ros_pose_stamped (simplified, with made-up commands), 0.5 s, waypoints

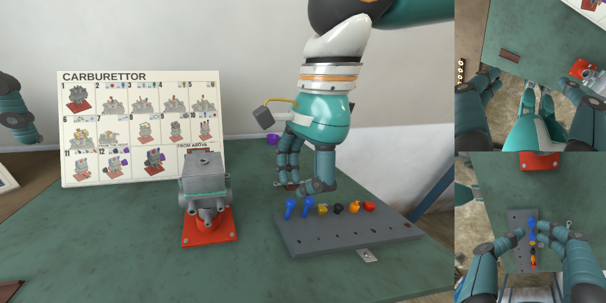R 377 -159 112, 0 0 -100, 100 -1 0, 18, tips 0 -17 143, 12 18 145, -12 18 145. L 369 239 221, 0 -1 -100, 35 -94 1, 95, tips 0 56 146, 12 -55 147, -12 -56 147. Base. Head -9 29. Camera 198 -14 282, 87 -13 -48, -15 -99 0
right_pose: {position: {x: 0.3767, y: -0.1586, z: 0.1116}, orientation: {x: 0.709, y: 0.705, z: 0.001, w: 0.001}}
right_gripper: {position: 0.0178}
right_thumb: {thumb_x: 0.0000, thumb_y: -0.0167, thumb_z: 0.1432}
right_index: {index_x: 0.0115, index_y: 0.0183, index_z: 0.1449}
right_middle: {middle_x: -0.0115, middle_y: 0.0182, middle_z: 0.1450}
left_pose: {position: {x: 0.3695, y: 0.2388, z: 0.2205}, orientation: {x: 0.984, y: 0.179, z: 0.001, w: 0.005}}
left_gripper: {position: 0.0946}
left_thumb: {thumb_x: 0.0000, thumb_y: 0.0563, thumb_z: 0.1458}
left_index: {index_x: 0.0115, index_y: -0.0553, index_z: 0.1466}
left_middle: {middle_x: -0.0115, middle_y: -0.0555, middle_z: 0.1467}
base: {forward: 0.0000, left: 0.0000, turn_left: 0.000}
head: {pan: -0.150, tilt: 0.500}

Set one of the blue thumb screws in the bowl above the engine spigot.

right_pose: {position: {x: 0.3767, y: -0.1590, z: 0.0981}, orientation: {x: 0.709, y: 0.705, z: 0.001, w: 0.002}}
right_gripper: {position: 0.0278}
right_thumb: {thumb_x: 0.0000, thumb_y: -0.0230, thumb_z: 0.1451}
right_index: {index_x: 0.0115, index_y: 0.0221, index_z: 0.1460}
right_middle: {middle_x: -0.0115, middle_y: 0.0220, middle_z: 0.1461}
left_pose: {position: {x: 0.3695, y: 0.2388, z: 0.2207}, orientation: {x: 0.984, y: 0.178, z: 0.002, w: 0.005}}
left_thumb: {thumb_x: 0.0000, thumb_y: 0.0564, thumb_z: 0.1458}
left_index: {index_x: 0.0115, index_y: -0.0552, index_z: 0.1468}
left_middle: {middle_x: -0.0115, middle_y: -0.0559, middle_z: 0.1466}
head: {pan: -0.147, tilt: 0.499}
